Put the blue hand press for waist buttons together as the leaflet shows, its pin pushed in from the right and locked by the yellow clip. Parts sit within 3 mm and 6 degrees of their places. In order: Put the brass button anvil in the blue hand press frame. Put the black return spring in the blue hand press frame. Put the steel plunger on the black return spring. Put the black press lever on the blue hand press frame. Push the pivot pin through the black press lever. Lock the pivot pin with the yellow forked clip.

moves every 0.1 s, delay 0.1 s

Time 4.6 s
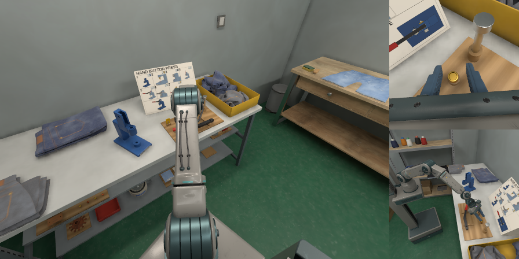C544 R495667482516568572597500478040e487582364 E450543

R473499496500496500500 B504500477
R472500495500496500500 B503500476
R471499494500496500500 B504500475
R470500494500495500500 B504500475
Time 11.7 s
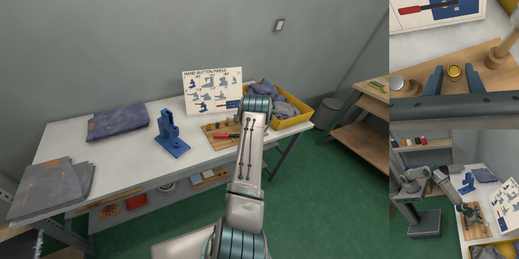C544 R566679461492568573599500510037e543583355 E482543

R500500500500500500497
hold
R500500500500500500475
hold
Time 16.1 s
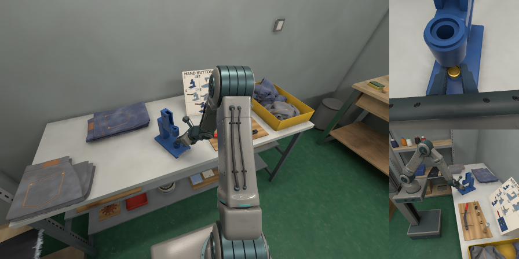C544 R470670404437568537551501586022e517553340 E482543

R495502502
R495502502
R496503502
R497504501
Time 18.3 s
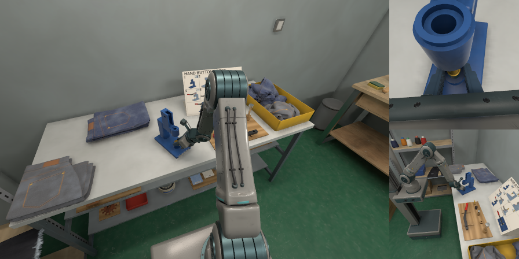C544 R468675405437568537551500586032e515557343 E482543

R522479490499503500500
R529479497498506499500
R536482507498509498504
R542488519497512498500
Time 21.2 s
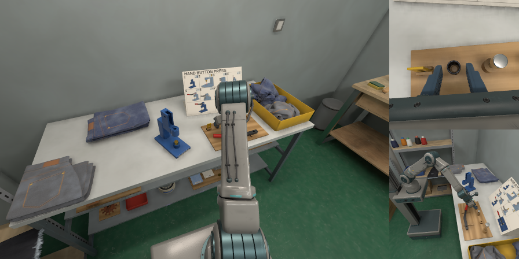C544 R531679446479582554593500536040e523572353 E482543

R499507502
R500503501500500500497
hold
hold
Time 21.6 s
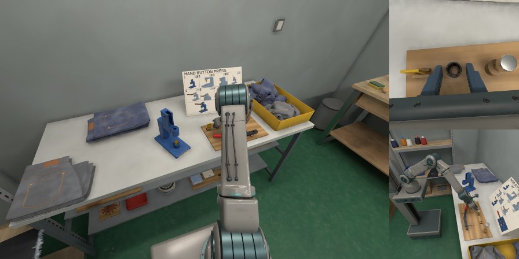C544 R531681447479582554593500536037e523573354 E482543

R500499500500500500474
hold
hold
R500500500
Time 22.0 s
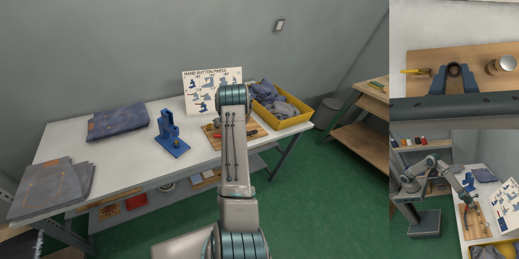C544 R531681447479582554593500536024e523573354 E482543

R500499500
R500491500
R499481499
R494470495500498500500
R487464489500496500500
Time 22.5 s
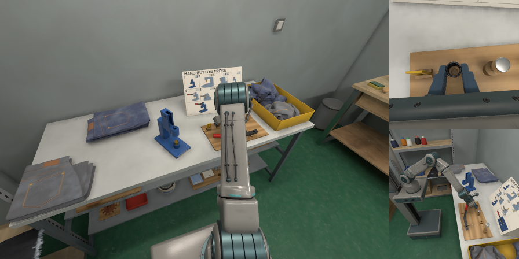C544 R530674446479582554593500537024e522569351 E482543

R477463481500494500500
R469467473500493500500
R463471468500492501500
R461474467499492501500
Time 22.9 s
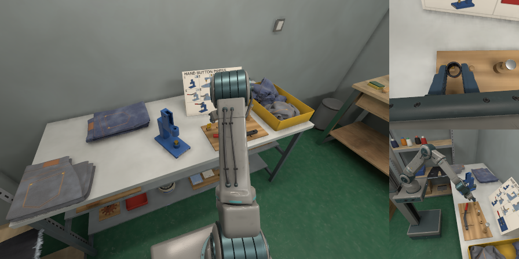C544 R520662438475581552590500544024e518558344 E482543

R460476466499492500500
R459477466499492500500
R459476466500492500500
R460476466500492500500
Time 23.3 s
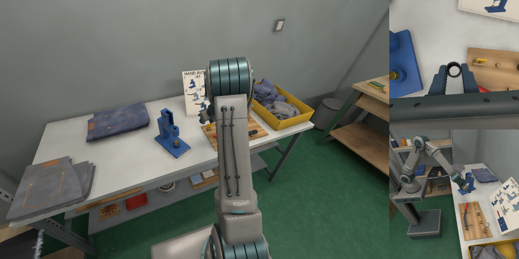C544 R502650422468582548584500555024e512544329 E482543

R460476466500492500500
R460477466499492500500
R460480468499493500500
R461484471500493500500
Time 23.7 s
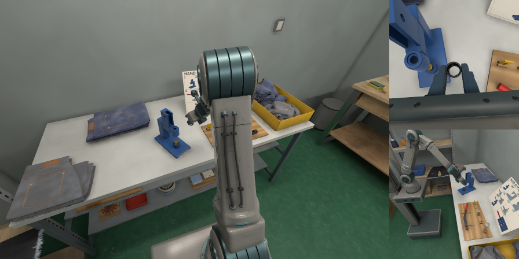C544 R485641408463582544577500564024e508535316 E482543

R464492478500494500500
R469500487500495500500
R478507495499496501500
R487509501
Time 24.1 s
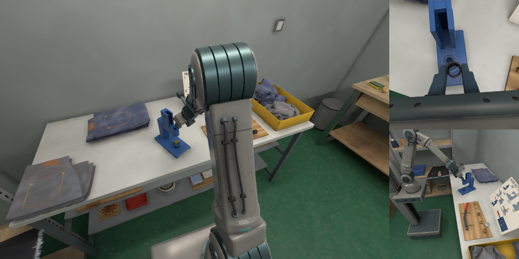C544 R473640402460582542573500569024e505533311 E482543

R495506502500499500500
hold
hold
hold
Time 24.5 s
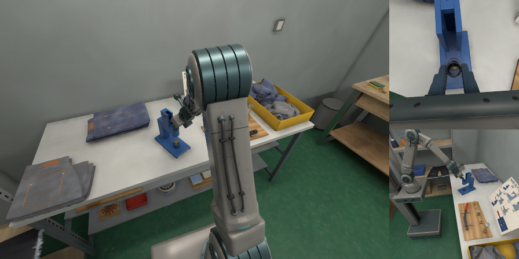C544 R471642402460582541572500570024e504535314 E482543

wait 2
R499500501
R498501502
R497502504
R496502504
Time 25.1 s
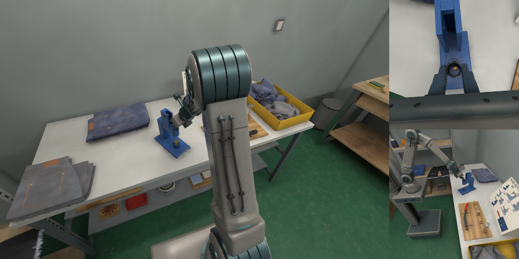C544 R471642403460582541572500570024e504535314 E482543

R496502504
R496503504
R497503503
R498504502499500499500
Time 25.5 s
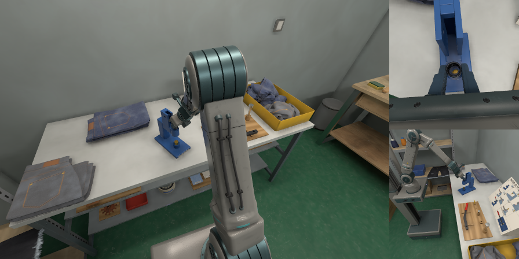C544 R469643404460582541572500570024e503536316 E482543

R499505501
R499506501500500500500
hold
hold
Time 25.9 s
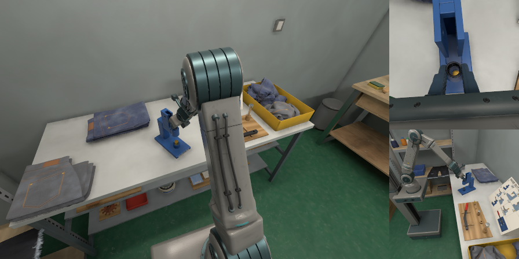C544 R468645405460582540571500570024e502537317 E482543

hold
R500502500499500500510
hold
R500501500
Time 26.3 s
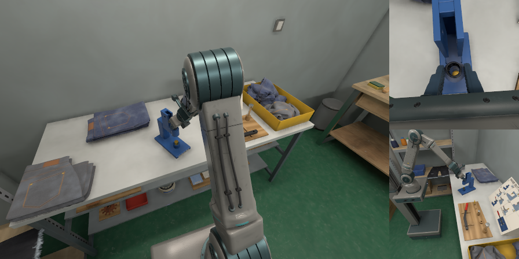C544 R468645405460582540571501570034e502537317 E482543

hold
R501497499
R503490497
R507481495
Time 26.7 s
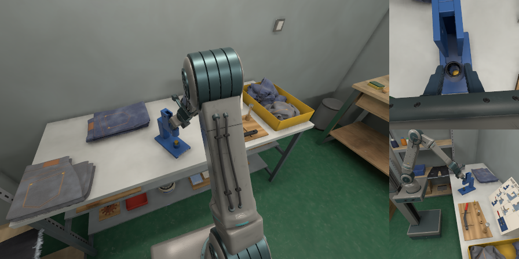C544 R469644404460582540571501570034e502537316 E482543

R512474495501502500500
R519474499501506500500
R530480507500509500500
R541488516500512500503
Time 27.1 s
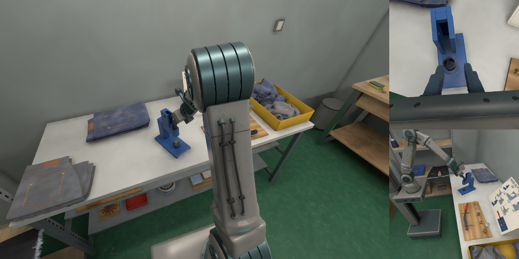C544 R474635404462582543575500566034e504533310 E482543

R549495524501514500500
R551499527501515500503
R551501529501515500500
R551502529501515500500
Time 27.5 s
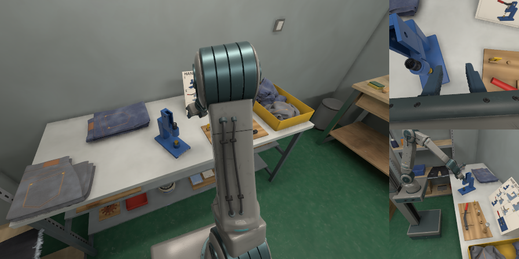C544 R494633413471582550587500550038e507533312 E482543

R552504529501516500500
R552504529501515500504
R552504529501515500500
R552503528501515500500
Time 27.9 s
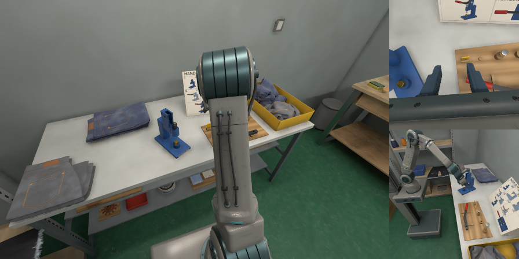C544 R516634425482581556595500530042e509538320 E482543

R551503528501515500500
R552503528501516500503
R552504528501516500500
R551504528502515500500
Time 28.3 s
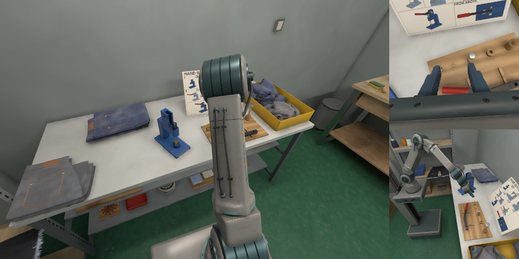C544 R540636439496581559600500506045e511547333 E482543

R551503528502515500500
R552504528501515500500e510528527
R551505528501515499500e511531528
R551507528501515499503
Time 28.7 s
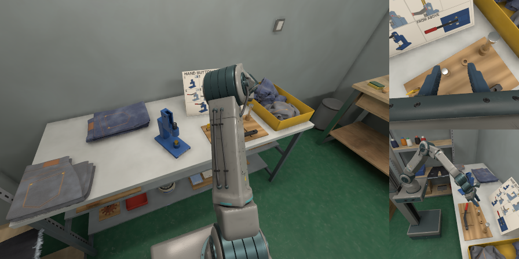C544 R561638450509580559599500485045e515559344 E482543

R548509527502515500500
R543512525502514500500
R535515521501512500500
R525516517501509500500
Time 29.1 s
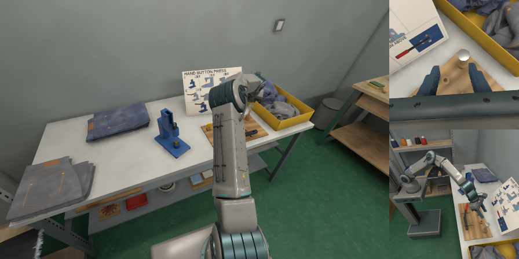C544 R578642459520579558594501467048e519571353 E482543

R515514512501506500500
R507510507501504499500
R503505503
hold
